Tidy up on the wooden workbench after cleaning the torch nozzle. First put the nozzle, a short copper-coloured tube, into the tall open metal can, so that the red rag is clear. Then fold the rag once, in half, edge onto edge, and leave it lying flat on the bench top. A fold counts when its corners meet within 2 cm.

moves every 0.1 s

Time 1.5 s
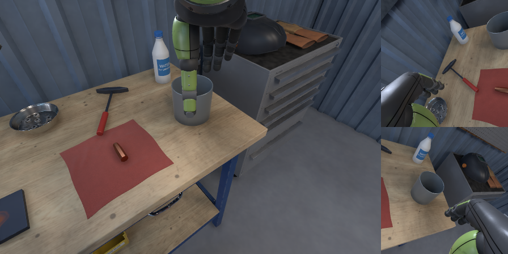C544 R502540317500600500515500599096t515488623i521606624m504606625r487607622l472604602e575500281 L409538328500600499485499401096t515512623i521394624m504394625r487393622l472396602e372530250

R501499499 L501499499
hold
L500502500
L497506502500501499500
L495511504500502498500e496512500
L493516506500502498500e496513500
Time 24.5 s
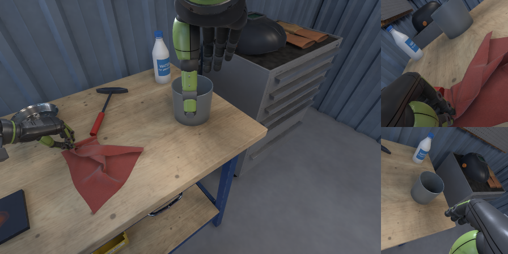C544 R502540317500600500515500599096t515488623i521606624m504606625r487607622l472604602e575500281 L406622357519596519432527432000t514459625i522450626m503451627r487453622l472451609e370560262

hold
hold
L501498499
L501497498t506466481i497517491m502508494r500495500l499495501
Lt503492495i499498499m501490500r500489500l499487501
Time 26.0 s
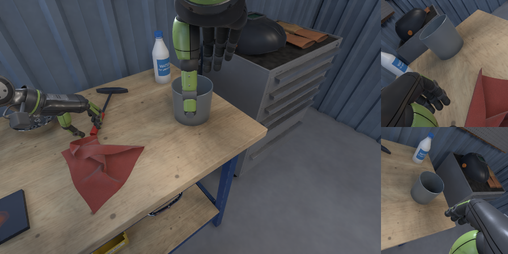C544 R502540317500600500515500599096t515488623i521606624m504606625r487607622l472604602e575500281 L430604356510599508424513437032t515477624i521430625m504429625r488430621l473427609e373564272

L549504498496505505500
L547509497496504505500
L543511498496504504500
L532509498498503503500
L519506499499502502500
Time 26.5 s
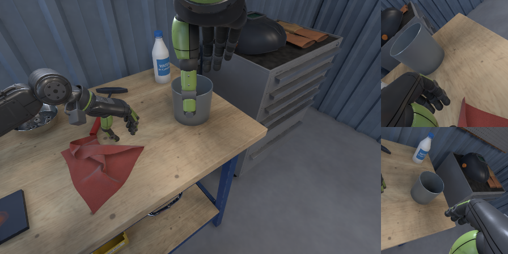C544 R502540316500600500515500599096t515488623i521606624m504606625r487607622l472604602e574500280 L453608356501600501419502442032t515477624i521430625m504429625r488429621l473427609e382571287

L509503498
hold
hold
hold
L502499500500497500500t500501500i500499500m500499500r500499500l500499500
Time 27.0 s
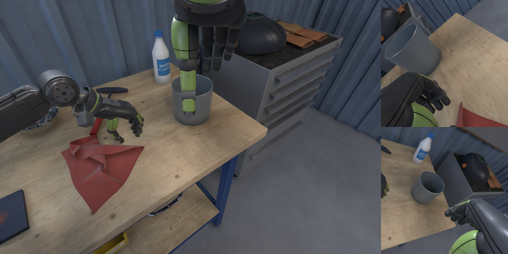C544 R502540316500600500515500599096t515488623i521606624m504606625r487607622l472604602e574500280 L455610355501600500418501443032t515477624i521430625m504429625r488429621l473427609e383572289

L503501500500493500500
L504503500500488500500
L505505500500483500500
L506505500500480500500
L507506500500480500500
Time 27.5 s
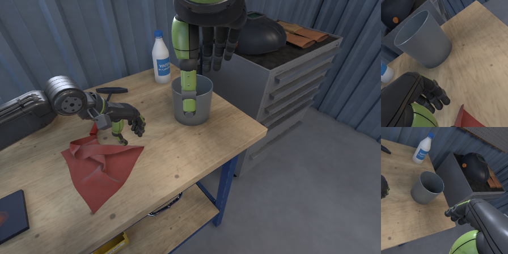C544 R502540316500600500515500599096t515488623i521606624m504606625r487607622l472604602e574500280 L457612356501600500435501424034t515478624i521429625m504428625r488429621l472426609e383573289

L507507500500480500500
L506509500500479500500
L505512500501481500500
L504516500501484500500
L503517499500489500500
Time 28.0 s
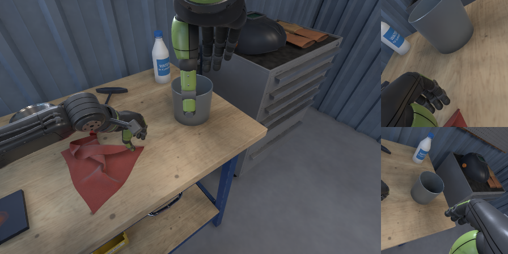C544 R502540317500600500515500599096t515488623i521606624m504606625r487607622l472604602e574500280 L459619357501600501466501406034t515478624i521429625m504428625r488429621l472426609e386577291

L502514499500494501500
L501510499
L500505499500499500500
L500502499e499497500
hold
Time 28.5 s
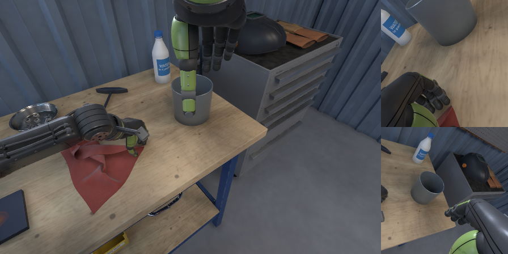C544 R502540316500600500515500599096t515488623i521606624m504606625r487607622l472604602e574500280 L459624357500600501472501404034t515478624i521429625m504428625r488429621l472426609e387579291

hold
hold
Lt500496500i500503500m500505500r500505500l500504500
hold
Lt500496500i500503500l500504500
Lt500497500i500503500m500505500r500505500l500505500
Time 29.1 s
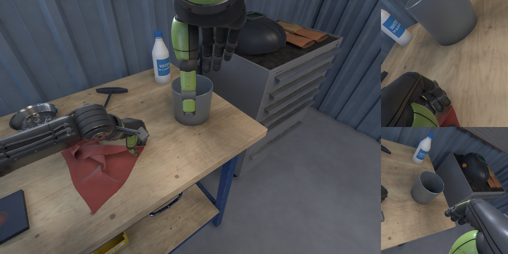C544 R502540316500600500515500599096t515488623i521606624m504606625r487607622l472604602e574500280 L459624357500600501472501404027t515474624i521431625m504433625r488433621l472430610e387579292

Lt500497500i500503500m500505500r500505500l500505500
Lt500497500i500503500m500505500r500505500l500506500
Lt499497500i500503500m500505500r500505500l500506500
Lt499496500i500503500m500505500r500505500l500506500
Li500503500m500505500r500505500l500506500
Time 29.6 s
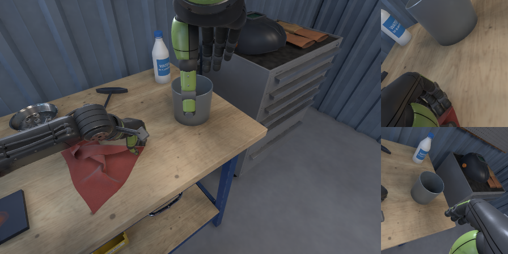C544 R502540317500600500515500599096t515488623i521606624m504606625r487607622l472604602e574500280 L459624357500600501472501404017t515470624i521436625m504440625r488440622l472438610e387579292

Lt500502500i500503500m500505500r500505500l500506500
Li500503500m500505500r500505500l500506500
Li500503500m500505500r500505500l501506500
Li500498500m500505500r500505500l501506500
Lm500505500r500505500l501505499
